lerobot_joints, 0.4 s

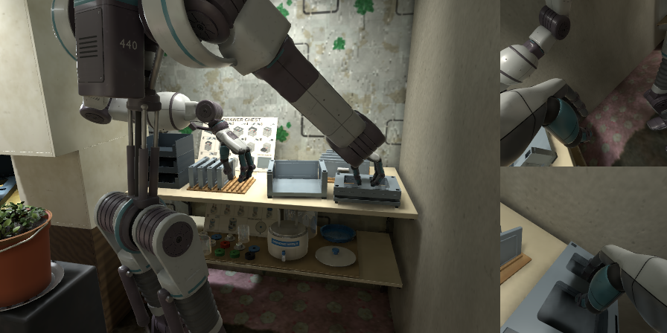R joints 53 21 -53 67 10 -95 99, 795 -227 819, 0 1 -100, 40 -92 -1, 26, tips 21 36 153, 30 82 154, 6 83 154. L joints 38 57 -64 131 64 -53 -20, 364 79 898, 0 -1 -100, -13 99 -2, 27, tips 21 -34 153, 30 -81 154, 6 -82 154. Torso joints 570. Base. Camera -501 -692 1253, 75 61 -27, 63 -78 -3
{"right_j1.pos": 52.6, "right_j2.pos": 20.5, "right_j3.pos": -52.8, "right_j4.pos": 67.2, "right_j5.pos": 10.1, "right_j6.pos": -94.7, "right_j7.pos": 99.3, "right_grip.pos": 22, "right_thumb_x.pos": 21.4, "right_thumb_y.pos": 35.9, "right_thumb_z.pos": 152.7, "right_index_x.pos": 29.9, "right_index_y.pos": 82.3, "right_index_z.pos": 154.2, "right_middle_x.pos": 6.3, "right_middle_y.pos": 82.6, "right_middle_z.pos": 154.4, "left_j1.pos": 38.3, "left_j2.pos": 56.8, "left_j3.pos": -64.0, "left_j4.pos": 130.5, "left_j5.pos": 63.8, "left_j6.pos": -53.4, "left_j7.pos": -19.9, "left_grip.pos": 22, "left_thumb_x.pos": 21.1, "left_thumb_y.pos": -34.4, "left_thumb_z.pos": 153.0, "left_index_x.pos": 29.7, "left_index_y.pos": -81.3, "left_index_z.pos": 154.0, "left_middle_x.pos": 6.1, "left_middle_y.pos": -81.8, "left_middle_z.pos": 154.5, "t1.pos": 569.6, "forward.pos": 0.0, "left.pos": 0.0, "turn_left.pos": 0.0}

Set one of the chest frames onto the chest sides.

{"right_j1.pos": 54.4, "right_j2.pos": 22.0, "right_j3.pos": -52.1, "right_j4.pos": 71.9, "right_j5.pos": 11.6, "right_j6.pos": -99.5, "right_j7.pos": 98.0, "right_grip.pos": 10, "right_thumb_x.pos": 24.1, "right_thumb_y.pos": 59.8, "right_thumb_z.pos": 145.5, "right_index_x.pos": 29.7, "right_index_y.pos": 67.5, "right_index_z.pos": 149.6, "right_middle_x.pos": 6.6, "right_middle_y.pos": 73.4, "right_middle_z.pos": 151.4, "left_j1.pos": 38.3, "left_j2.pos": 56.8, "left_j3.pos": -64.1, "left_j4.pos": 130.5, "left_j5.pos": 63.8, "left_j6.pos": -53.4, "left_j7.pos": -19.9, "left_grip.pos": 23, "left_thumb_x.pos": 21.3, "left_thumb_y.pos": -34.2, "left_thumb_z.pos": 153.0, "left_index_x.pos": 29.7, "left_index_y.pos": -82.0, "left_index_z.pos": 154.1, "left_middle_x.pos": 6.2, "left_middle_y.pos": -82.1, "left_middle_z.pos": 154.4, "t1.pos": 569.8, "forward.pos": 0.2, "left.pos": 0.0, "turn_left.pos": 0.0}
